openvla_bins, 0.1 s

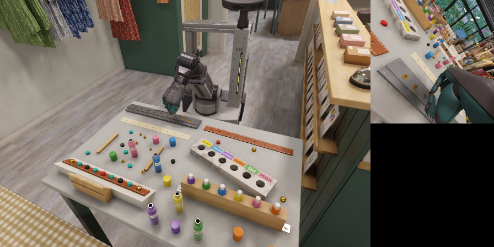R -50 -46 940, -16 71 68, -41 58 -70, 0, tips 17 37 104, 19 56 104, 7 32 73, -8 29 67, -17 30 59. Base. Camera 581, -5 -78 -62

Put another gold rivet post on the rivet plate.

128 130 130 128 129 129 0 128 128 128 128 129 128 128 128 128 128 128 128 128 128 128 128 128 128
